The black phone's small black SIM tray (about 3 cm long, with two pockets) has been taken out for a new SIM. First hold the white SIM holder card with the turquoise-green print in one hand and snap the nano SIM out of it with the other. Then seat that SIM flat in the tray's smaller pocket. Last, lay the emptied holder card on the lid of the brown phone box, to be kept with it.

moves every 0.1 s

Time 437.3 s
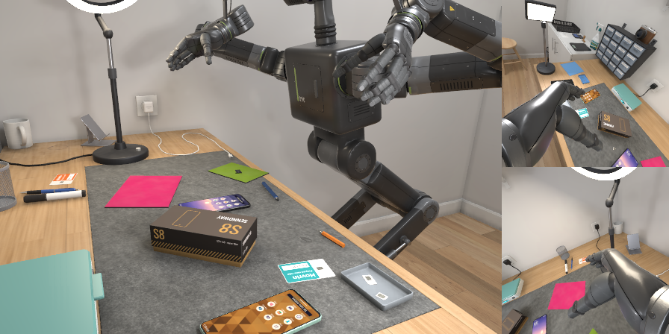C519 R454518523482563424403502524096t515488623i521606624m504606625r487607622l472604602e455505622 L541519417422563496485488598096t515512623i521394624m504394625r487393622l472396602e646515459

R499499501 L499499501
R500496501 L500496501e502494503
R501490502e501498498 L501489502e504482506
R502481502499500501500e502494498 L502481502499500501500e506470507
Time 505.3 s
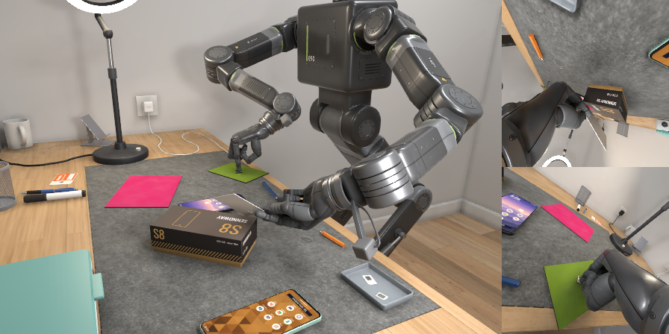C519 R490592509482598491402481490000t521544580i517548625m506544574r490540566l478539560e472523569 L502576401402507520482426435000t507448619i519457622m506455563r490457556l478459551e594538434

L499502503514498497500
L500502502515498496500
Ri500499500 L500502502515498496500
L500503503515498496500
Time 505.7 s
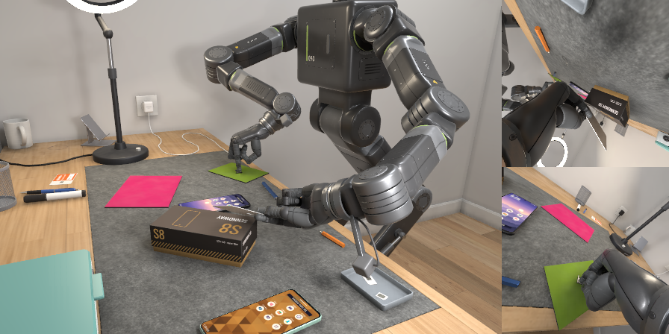C519 R490592509482598491402481490000t521544580i517548625m506544574r490540566l478539560e472523569 L502578402402508518480444419000t507448619i519457622m506455563r490457556l478459551e588539434

L499503503514498497500
L500501502508499498500
hold
hold
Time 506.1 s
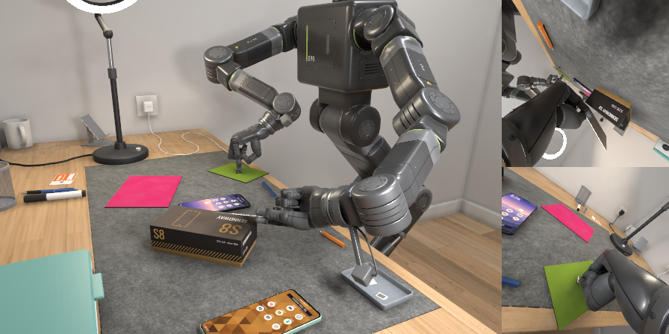C519 R490592509482598491402481490000t521544580i517547624m506544574r490540566l478539560e472523569 L502578402402509518480453414000t507448619i519457622m506455563r490457556l478459551e584539434

Ri500501500 L500499501500500500500
hold
hold
hold
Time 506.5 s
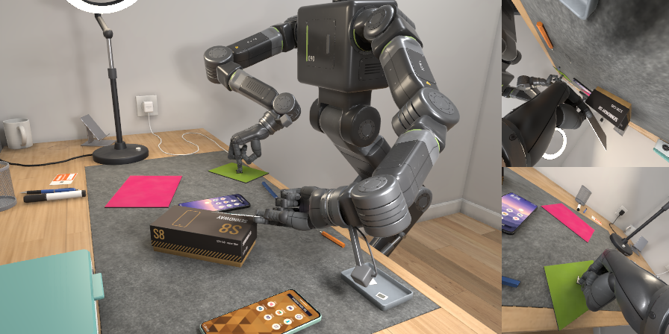C519 R490592509482598492402481490000t521544580i518546624m506544574r490540566l478539560e472523569 L501579402402509518480454414000t507448619i519457622m506455563r490457556l478459551e584539434

hold
R500500501i499503501
hold
hold
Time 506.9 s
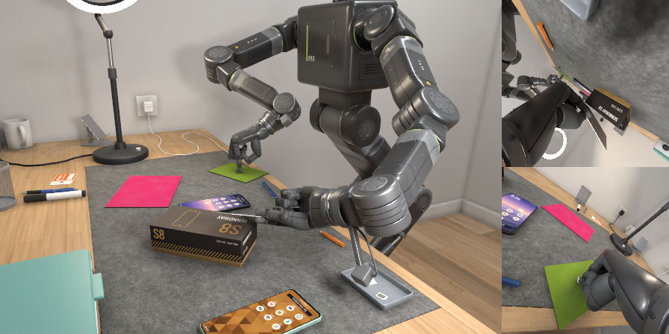C519 R490592509482598491402481490000t521544580i517546624m506544574r490540566l478539560e472523569 L501579402402509518480454414000t507448619i519457622m506455563r490457556l478459551e584539434

R500498501i499504501
R500496501
R499492502
R499487503i500502501e496487498
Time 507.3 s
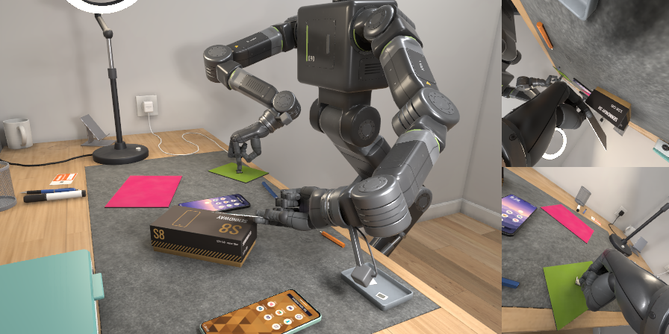C519 R490590510482598492402481490000t521544580i517547624m506544574r490540566l478539560e471522569 L501579402402509518480454414000t507448619i519457622m506455563r490457556l478459551e584539434

R496482505e493478498
R494480506i500501500e492477501
R494484506
R497490504
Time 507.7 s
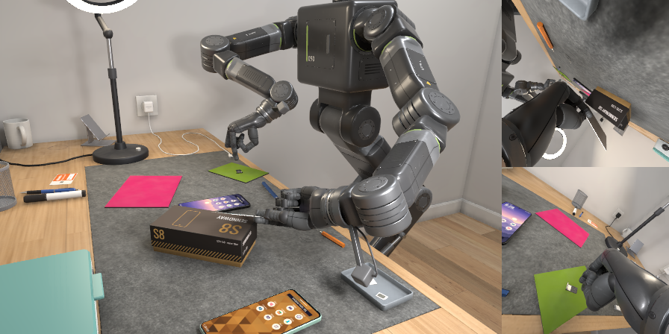C519 R488584511482598491402481490000t521544580i517548624m506544574r490540566l478539560e469515570 L501579402402509518480454414000t507448619i519457622m506455563r490457556l478459551e584539434

R499496502i500499500
Ri500498500
Ri500499500
Ri500501500
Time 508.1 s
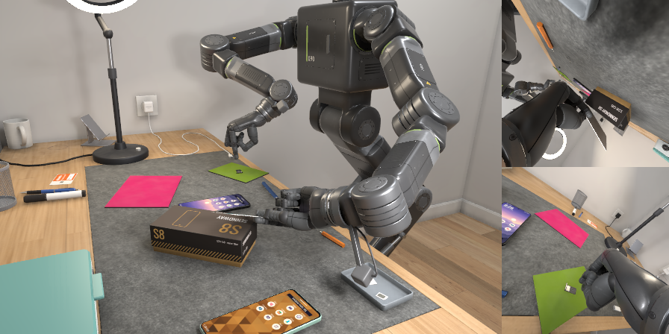C519 R487583511482598492402481490000t521544580i517547624m506544574r490540566l478539560e468514570 L501579402402509518480454414000t507448619i519457622m506455563r490457556l478459551e584539434

hold
R497495506 Lt509495499i501506497
R490488513i500502501 L501500501500500499500t508506502i499495501m500500502r500501502l501502502
R484483519i500502501 L501501502500500498500t505518504i497484503m500501506r500501505l500501504
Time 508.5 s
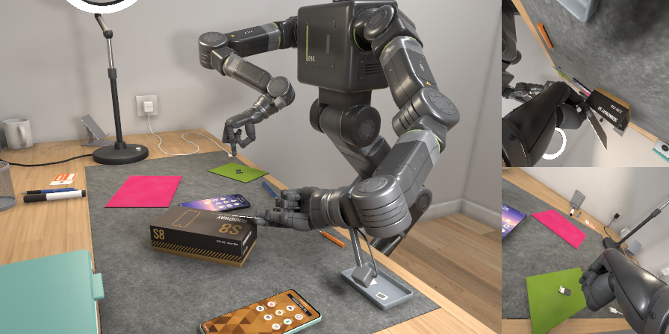C519 R486581514482598491402481490000t521544580i518546624m506544574r490540566l478539560e467512572 L502579402402509518480454414000t509448620i520457622m506455563r490457557l478459552e584539434

R483481522 L500501502499500498500t505522505i496479504m500501507r500502505l501501505
R483481522 L500501502499500498500t507523505i497477504m500500506
R483481521 L501501501500499498500t506513502i497487501m500500503r500500502l500500502
R483481521e490476524 L501503501500500498500t502503500i497491500m500500502r500500502l500500502
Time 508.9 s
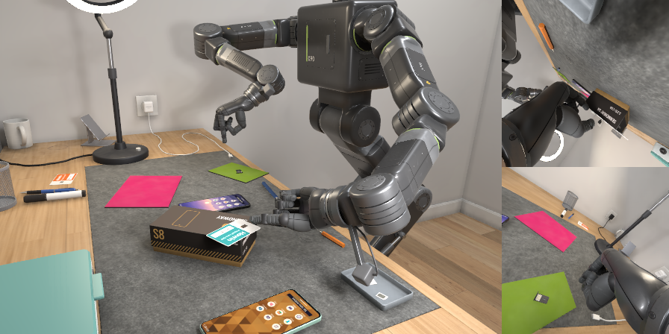C519 R478573523482598491402481490000t521544580i518548625m506544574r490540566l478539560e462505583 L502580402402513517479454414013t515473625i515434625m506456571r490459562l478460557e584539434

R482481521e492469522 L500503501500500498500i497494501m500500502r500500502
R486485517500500500500e495474517 Lt499498500i499500500r500500502l500500502
R493492509e498489509 L500500502499500499500i500502500r500500502
Re499497502 L501500502i500503500m500501501l501500501
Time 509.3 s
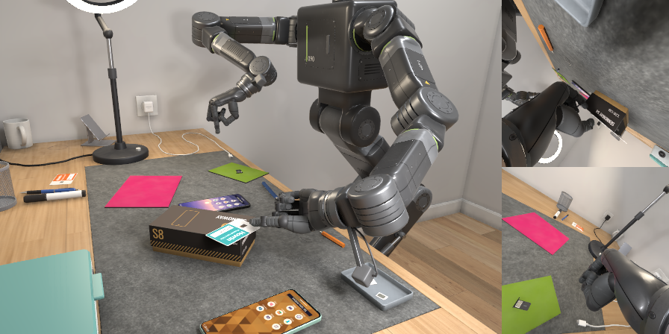C519 R473568528482598491402481489000t521544580i518548625m506544574r490540566l478539560e459496590 L501581402403514518478454414012t515471624i515433625m506456573r490459565l478460559e583539434

L502499501i500503500r500501501
Lr500501501l501501501
L502498500
R500499502 Li500501500
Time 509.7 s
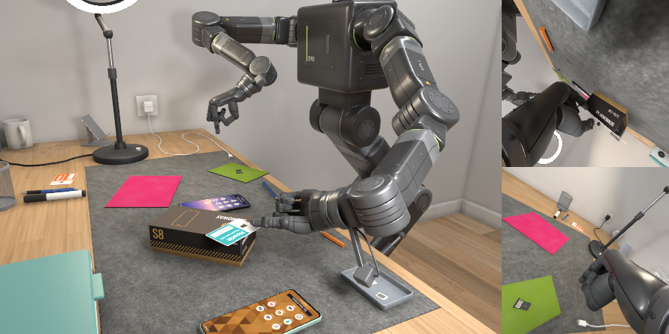C519 R473568528482598491402481490000t521544580i518548625m506544574r490540566l478539560e459496590 L502581402403514518478454414010t515471624i515435626m506457574r490460566l479461560e584539434

hold
hold
hold
L510497500
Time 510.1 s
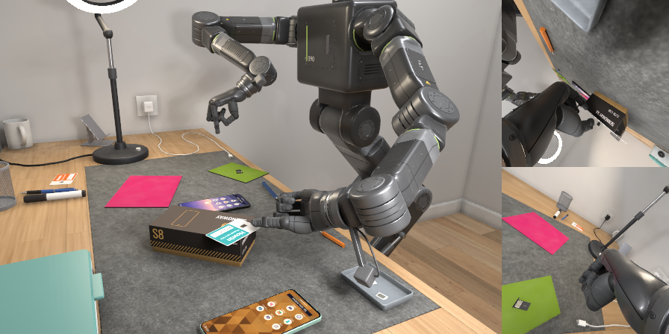C519 R473568528482598491402481490000t521544580i518548625m506544574r490540566l478539560e459495590 L502581402403514518478454414010t515471624i515435626m506457574r490460566l479461560e584539434

L519494498499500500500
R501499501 L520488498494501501500
L514481498488502503500
L508476500484502503500
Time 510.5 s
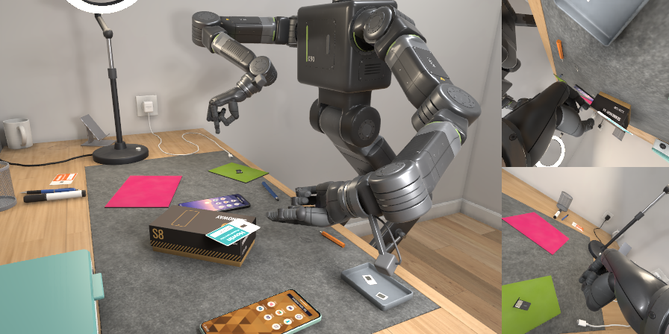C519 R473568528482598491402481490000t521544580i518548625m506544574r490540566l478539560e459495590 L509576400403514518477444420010t515471624i515435626m506457574r490460566l479461560e593537433

L505474501482502503500e530481494
L504473501482503503500
L504474501483503503500
L502483501489502502500
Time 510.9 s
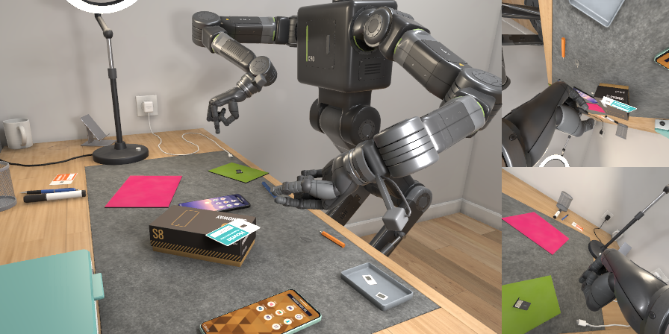C519 R473568528482598491402481490000t521544580i518548625m506544574r490540566l478539560e459495590 L510567400403515517478427435010t515471624i515435626m506457574r490460566l479461560e605529432

L501493501495501501500
hold
hold
hold
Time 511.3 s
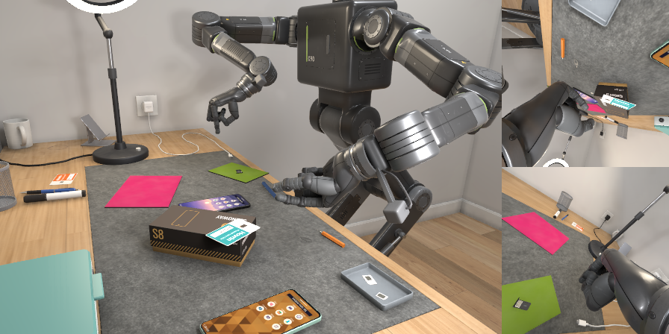C519 R473568528482598491402481490000t521544580i518548625m506544574r490540566l478539560e459495590 L511566400403514517478424438010t515471624i515435626m506457574r490460566l479461560e606528431

Lt504498500i500497500m500500501
Lt527487497i499478500m499500514r500501505l500500501
Lt546468485i501450492m497471546r498491534l499500514
Lt544452469i509435478m496418543r494449553l492478539
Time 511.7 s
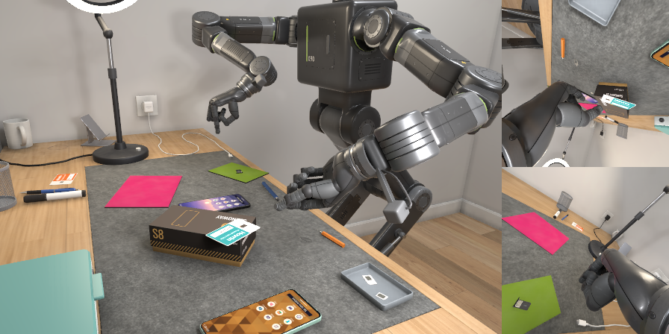C519 R473568528482598491402481490000t521544580i518548625m506544574r490540566l478539560e459495590 L511566400403514517478424438015t554450617i515397623m504443611r490458591l479462571e606528431

Lt519445458i511448473m498400512r492405528l482436536
Lt494455463i508477484m501428484r494414498l480423510
Lt491476479i504493493m502471483r499453482l487443485
Lt495494495i501502502m501494495r501488492l497478485
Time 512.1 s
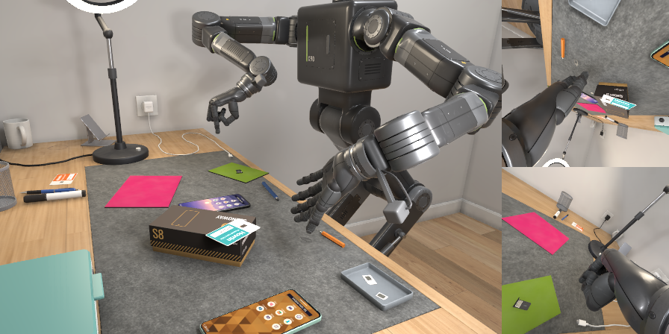C519 R473568528482598491402481490000t521544580i518548625m506544574r490540566l478539560e459495590 L511566400403514517478424438027t561399574i526360601m504352608r482362604l458382590e606528431

Lt500508507i495522517m500522513r501506505l500496496
Lt493522514i491556527m500570515r502543517l502518511
Lt482535512i492577519m501595480r505585497l511561511
Lt469542500i498565505m502572453r507582459l517576480
